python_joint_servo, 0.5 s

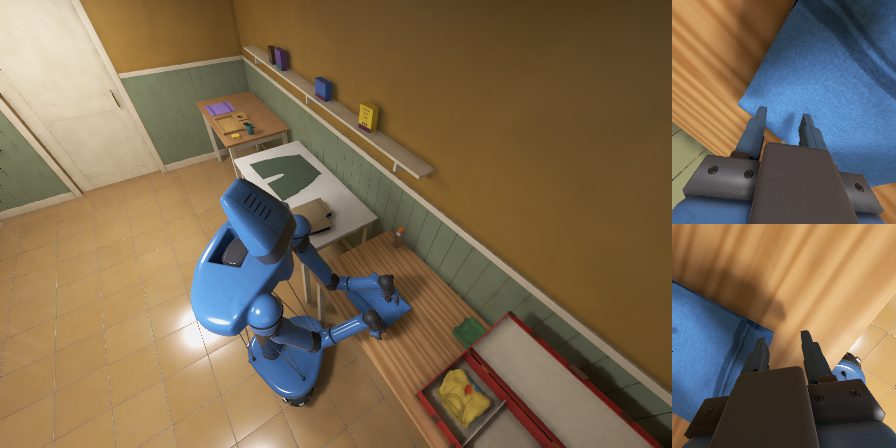R joints -25 22 99 -3 -102 31, 569 -4 875, 32 9 -94, -10 -99 -13, 44. L joints -3 24 96 -4 -101 -104, 629 198 876, 33 4 -94, -91 29 -30, 44. Torso joints 612. Base. Camera 399 -627 2364, -10 67 -73, 98 18 3
right.servo_j([-0.429, 0.380, 1.737, -0.047, -1.783, 0.538])
right.gripper.move(0.044)
left.servo_j([-0.058, 0.424, 1.670, -0.063, -1.764, -1.819])
left.gripper.move(0.044)
torso.move(0.612)
base.move(0.000, 0.000, 0.000)

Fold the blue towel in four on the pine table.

right.servo_j([-0.457, 0.487, 1.575, -0.011, -1.831, 0.243])
left.servo_j([-0.043, 0.578, 1.424, -0.089, -1.793, -1.970])
